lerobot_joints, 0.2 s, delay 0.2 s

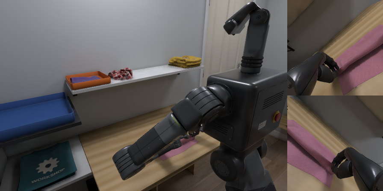R joints 11 43 -63 121 -21 -64 73, 346 -132 825, 25 3 -97, 96 10 25, 0, tips 16 43 122, 21 57 125, 5 57 125, -13 52 122, -28 55 109. L joints 29 47 -83 120 -19 -68 87, 353 137 826, 26 -3 -97, -96 10 -26, 0, tips 15 -42 123, 21 -57 126, 4 -55 125, -13 -50 122, -28 -53 109. Torso joints 390. Base. Camera -305 628 1493, 81 -47 -35, -52 -85 -5
{"right_j1.pos": 10.8, "right_j2.pos": 42.8, "right_j3.pos": -62.9, "right_j4.pos": 120.9, "right_j5.pos": -20.8, "right_j6.pos": -64.2, "right_j7.pos": 73.2, "right_grip.pos": 0, "right_thumb_x.pos": 15.6, "right_thumb_y.pos": 42.5, "right_thumb_z.pos": 122.1, "right_index_x.pos": 20.9, "right_index_y.pos": 56.6, "right_index_z.pos": 124.6, "right_middle_x.pos": 4.6, "right_middle_y.pos": 56.6, "right_middle_z.pos": 125.0, "right_ring_x.pos": -12.6, "right_ring_y.pos": 51.9, "right_ring_z.pos": 121.5, "right_little_x.pos": -27.6, "right_little_y.pos": 54.6, "right_little_z.pos": 109.4, "left_j1.pos": 29.1, "left_j2.pos": 47.2, "left_j3.pos": -83.5, "left_j4.pos": 120.4, "left_j5.pos": -18.8, "left_j6.pos": -67.8, "left_j7.pos": 87.3, "left_grip.pos": 0, "left_thumb_x.pos": 14.6, "left_thumb_y.pos": -42.5, "left_thumb_z.pos": 122.5, "left_index_x.pos": 21.4, "left_index_y.pos": -56.9, "left_index_z.pos": 125.7, "left_middle_x.pos": 3.9, "left_middle_y.pos": -55.4, "left_middle_z.pos": 125.1, "left_ring_x.pos": -12.7, "left_ring_y.pos": -50.3, "left_ring_z.pos": 121.8, "left_little_x.pos": -27.9, "left_little_y.pos": -52.7, "left_little_z.pos": 109.0, "t1.pos": 389.7, "forward.pos": 0.0, "left.pos": 0.0, "turn_left.pos": 0.0}

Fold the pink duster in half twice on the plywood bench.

{"right_j1.pos": 10.7, "right_j2.pos": 42.9, "right_j3.pos": -62.8, "right_j4.pos": 120.7, "right_j5.pos": -21.3, "right_j6.pos": -63.8, "right_j7.pos": 73.5, "right_grip.pos": 0, "right_thumb_x.pos": 16.5, "right_thumb_y.pos": 52.5, "right_thumb_z.pos": 118.1, "right_index_x.pos": 20.5, "right_index_y.pos": 49.0, "right_index_z.pos": 121.8, "right_middle_x.pos": 3.8, "right_middle_y.pos": 53.9, "right_middle_z.pos": 123.2, "right_ring_x.pos": -12.6, "right_ring_y.pos": 51.8, "right_ring_z.pos": 121.5, "right_little_x.pos": -27.6, "right_little_y.pos": 54.6, "right_little_z.pos": 109.4, "left_j1.pos": 29.1, "left_j2.pos": 47.0, "left_j3.pos": -83.4, "left_j4.pos": 120.0, "left_j5.pos": -18.8, "left_j6.pos": -67.6, "left_j7.pos": 87.3, "left_grip.pos": 0, "left_thumb_x.pos": 16.8, "left_thumb_y.pos": -53.8, "left_thumb_z.pos": 118.2, "left_index_x.pos": 20.6, "left_index_y.pos": -47.5, "left_index_z.pos": 122.5, "left_middle_x.pos": 4.2, "left_middle_y.pos": -50.8, "left_middle_z.pos": 123.0, "left_ring_x.pos": -12.7, "left_ring_y.pos": -50.2, "left_ring_z.pos": 121.8, "left_little_x.pos": -27.8, "left_little_y.pos": -52.6, "left_little_z.pos": 109.0, "t1.pos": 389.7, "forward.pos": 0.1, "left.pos": 0.2, "turn_left.pos": 0.0}
